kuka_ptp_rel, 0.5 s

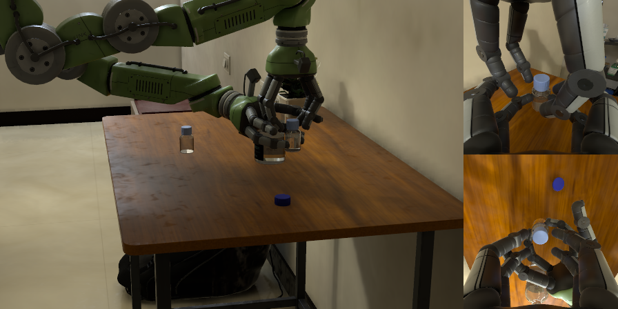R joints -2 20 73 14 128 137 -54, 608 -182 128, -1 0 -100, -100 -7 1, 36, tips 19 -26 146, 18 26 147, -18 26 147, -18 -26 147. L joints -26 -10 71 23 90 -35 13, 610 -199 110, 55 -82 -17, -83 -56 0, 115, tips 18 66 147, 18 -64 147, -18 -21 145, -18 22 144. Torso joints 603. Camera 215 -1587 481, 19 94 -28, 98 -20 -1

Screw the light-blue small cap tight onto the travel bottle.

R: PTP_REL {A1 -0.04, A2 0.25, A3 -0.28, A4 -0.01, A5 0.06, A6 -0.09, A7 0.11}
R: GRIP(29.6)
R: SET_thumb({thumb_x 0.7, thumb_y 4.9, thumb_z 0.5})
R: SET_index({index_x 0.0, index_y -4.8, index_z -0.1})
R: SET_middle({middle_x 0.0, middle_y -6.1, middle_z 0.0})
R: SET_ring({ring_x 0.0, ring_y 5.3, ring_z -0.6})
L: GRIP(114.7)
